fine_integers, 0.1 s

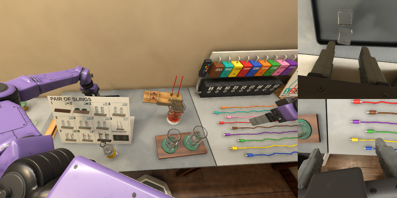R 504 -337 1119, 21 15 -97, 57 -82 0, 94. L 469 543 920, -1 -1 -100, 25 -97 0, 42. Base. Head 20 51. Camera 122 27 1536, 59 21 -78, 34 -94 0
50400,-33672,111854,-28972,-9115,-3859,9400,46870,54250,92013,31106,4025,-231,4230,0,0,0,3478,8886

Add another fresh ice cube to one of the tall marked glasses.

50394,-33725,111831,-28970,-9114,-3854,9400,46655,55091,90861,31157,4027,-129,4230,9,-4,3,3463,8886
